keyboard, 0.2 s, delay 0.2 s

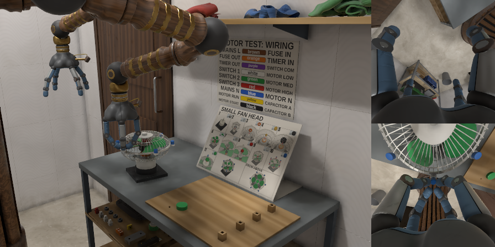R -249 461 1263, 0 100 0, 21 0 -98, 17, tips 0 -21 178, 21 2 178, 0 16 176, -16 0 175. L -574 310 1640, 0 100 0, 77 0 -64, 195, tips 0 110 179, 110 0 179, 0 -110 179, -110 0 179. Base. Camera 634, 0 28 96, 100 1 0

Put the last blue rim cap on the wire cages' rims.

R> f2 x15
